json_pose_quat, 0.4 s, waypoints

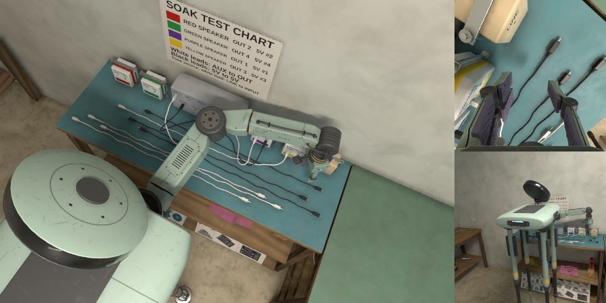R 671 -403 89, 2 -3 -100, -82 -57 0, 52. Base. Camera 87 -270 1225, 41 13 -90, 44 -90 7
{"arm": {"position": [0.671, -0.403, 0.089], "rotation": [0.008, 0.886, -0.464, 0.015], "gripper": 0.052}, "base": [0.000, 0.000, 0.000]}

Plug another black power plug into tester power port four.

{"arm": {"position": [0.664, -0.450, 0.077], "rotation": [0.012, 0.730, -0.683, 0.016]}}
